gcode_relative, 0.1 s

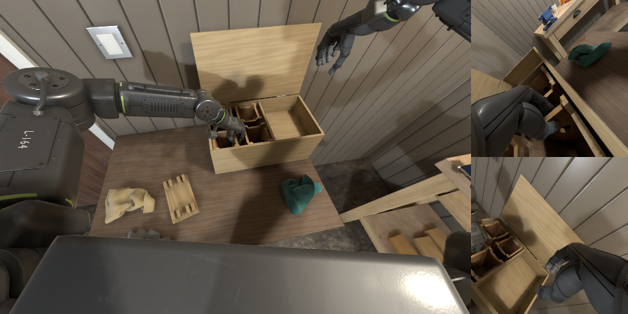R 543 -206 402, 0 0 -100, 92 40 0, 30, tips 13 18 104, 17 61 105, 4 61 105, -11 61 102, -23 63 92. L 503 21 133, 1 3 -100, -28 96 3, 4, tips 13 -29 104, 21 -45 105, 5 -47 106, -8 -36 47, -18 -35 43. Base. Head 3 57. Camera 124 3 612, 54 3 -84, 5 -100 0

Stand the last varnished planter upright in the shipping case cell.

T1 G91 G1 X0.0 Y0.0 Z0.0 A0.0 B0.0 C0.0 S30.2
T2 G91 G1 X-0.5 Y-0.2 Z-0.2 A-0.3 B0.0 C-0.1 S0.0
